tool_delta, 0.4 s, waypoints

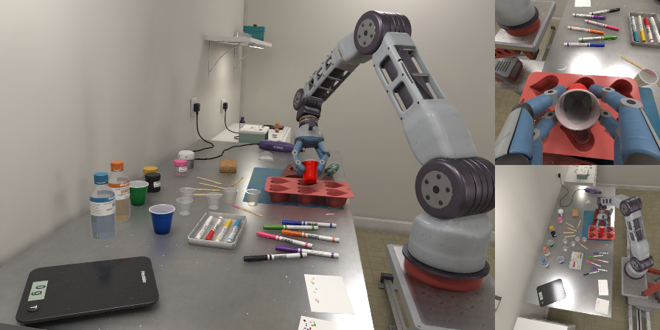R 207 329 1212, 0 76 -66, -100 1 0, 33, tips 19 -24 147, 18 25 147, -18 24 147, -18 -24 147. Base. Camera 423, 1 26 97, 100 -5 0

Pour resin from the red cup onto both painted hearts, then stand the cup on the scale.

R496500501499522500485t500505498i500494499m500495499r500505499
